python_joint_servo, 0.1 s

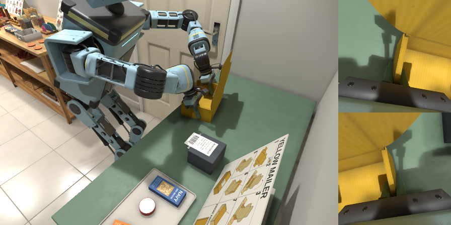R joints 118 18 -115 102 -120 70 -77, 527 -65 31, 40 -6 -91, -15 -99 0, 9. L joints 113 37 -110 103 -122 59 -110, 561 167 23, 39 -5 -92, -13 -99 0, 9. Torso joints 403. Base. Camera 626 -886 715, -23 74 -64, 96 29 0
right.servo_j([2.058, 0.313, -1.999, 1.778, -2.095, 1.216, -1.336])
right.gripper.move(0.009)
left.servo_j([1.974, 0.654, -1.912, 1.797, -2.127, 1.036, -1.917])
left.gripper.move(0.009)
torso.move(0.403)
base.move(0.000, 0.000, 0.000)

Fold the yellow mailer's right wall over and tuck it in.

right.servo_j([2.056, 0.305, -2.000, 1.760, -2.080, 1.224, -1.341])
right.gripper.move(0.000)
left.servo_j([1.959, 0.650, -1.920, 1.788, -2.150, 1.026, -1.904])
left.gripper.move(0.000)
